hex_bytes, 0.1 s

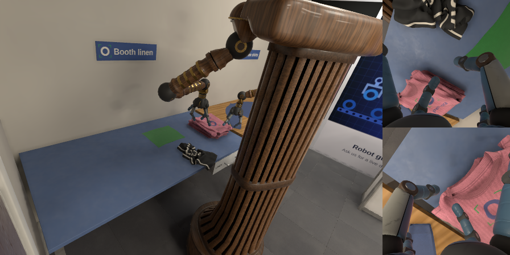R 498 773 1623, -10 99 -9, -68 0 73, 45, tips 0 -32 179, 145 0 158, 0 33 179, -146 0 157. L 150 656 1412, 0 100 0, -84 -1 -55, 51, tips 0 35 179, 146 0 157, 0 -35 179, -146 0 158. Base. Camera 1703, 7 47 88, 99 -14 0

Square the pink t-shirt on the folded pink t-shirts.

81E80175981E7D3763C4E8008008008008008008008008008008008008017FC7FF800800800BE2800800800800800800800800800800800800800800800
